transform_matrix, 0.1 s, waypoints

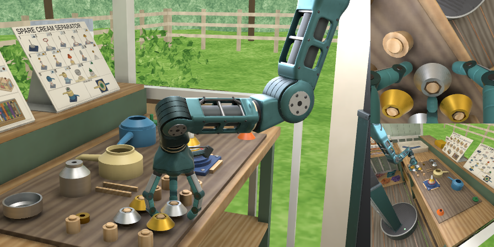R 424 11 31, 0 0 -100, 12 99 0, 70, tips 0 -43 153, 38 22 153, -38 22 153. Base. Camera 546 991 491, -14 -96 -26, -99 15 0
matrix: -0.993 0.118 0.002 0.424 0.118 0.993 0.002 0.011 -0.002 0.002 -1.000 0.031; gripper: 0.070; thumb: 0.000 -0.043 0.153; index: 0.038 0.022 0.153; middle: -0.038 0.022 0.153
base: 0.000 0.000 0.000

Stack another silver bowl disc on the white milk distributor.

matrix: -0.992 0.126 0.002 0.424 0.126 0.992 0.005 0.011 -0.001 0.006 -1.000 0.031; gripper: 0.059; thumb: 0.000 -0.038 0.153; index: 0.033 0.019 0.153; middle: -0.033 0.019 0.153
